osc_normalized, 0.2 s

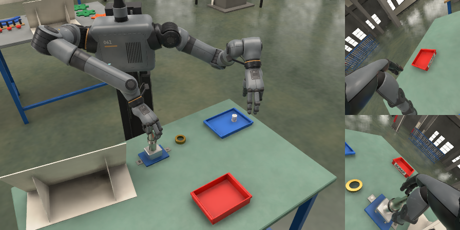R 457 113 152, 0 0 -100, 77 64 0, 62, tips 17 7 124, 27 86 124, 6 86 124, -13 41 66. L 462 519 283, 1 1 -100, -100 0 -1, 96, tips 17 13 122, 29 -106 123, 6 -107 125, -13 -40 67. Base. Camera 1374 169 960, -78 3 -62, 6 100 -3

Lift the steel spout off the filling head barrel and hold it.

[-0.002, -0.002, -0.098, 0.000, 0.000, 0.000, -0.30, 0.000, 0.000, 0.000, 0.000, 0.000, 0.000, 0.000, 0.000, 0.000, 0.000, 0.000, 0.000, 0.000, 0.000, 0.000, 0.000, 0.000, 0.000, -1.00, 0.000, 0.000, 0.000, 0.000, 0.000, 0.000, 0.000, 0.000, 0.000, 0.000, 0.000, 0.000, 0.000, 0.000, 0.000]
